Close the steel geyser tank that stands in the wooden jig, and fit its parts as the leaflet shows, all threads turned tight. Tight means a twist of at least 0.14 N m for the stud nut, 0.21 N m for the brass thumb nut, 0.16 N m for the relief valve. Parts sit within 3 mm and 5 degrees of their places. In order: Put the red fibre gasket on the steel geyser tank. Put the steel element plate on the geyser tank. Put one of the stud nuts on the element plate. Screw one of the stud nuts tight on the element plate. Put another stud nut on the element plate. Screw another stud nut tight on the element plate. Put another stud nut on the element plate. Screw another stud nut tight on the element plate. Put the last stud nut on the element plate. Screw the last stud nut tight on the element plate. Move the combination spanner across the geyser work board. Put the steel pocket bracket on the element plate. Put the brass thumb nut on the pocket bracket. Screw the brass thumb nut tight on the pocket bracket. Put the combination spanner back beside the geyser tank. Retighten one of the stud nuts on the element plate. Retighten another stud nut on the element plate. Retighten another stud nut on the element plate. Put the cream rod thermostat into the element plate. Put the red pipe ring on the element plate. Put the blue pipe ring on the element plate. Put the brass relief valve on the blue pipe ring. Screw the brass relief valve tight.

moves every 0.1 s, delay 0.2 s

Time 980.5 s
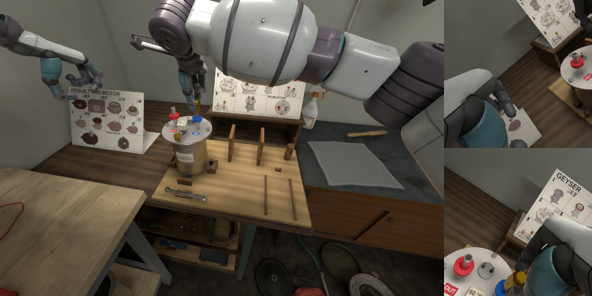C540 R479561380500600500520500598014t519535653i527584655m509555587e582525316 L398551370500600500463500407024t524473633i525411635m509445593e332534255 E511540

Rt496509499i504492499
Rt504510499i497491498
Rt508510499i494490498
Rt509506500i496494499
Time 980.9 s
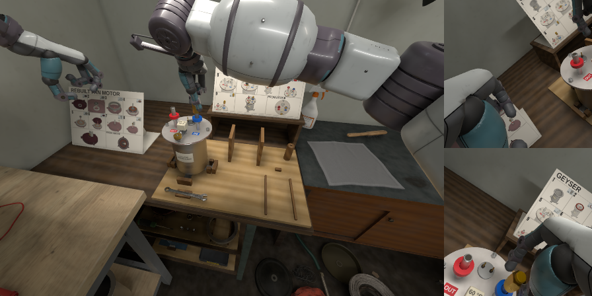C540 R479561380500600500520500598000t504545653i541575655m509555587e582525316 L398551370500600500463500407024t524473633i525411635m509445593e332534255 E511540

Ri496495499
Rt509505499i495496498
Rt510505498i494496497
Rt512505498i494496497
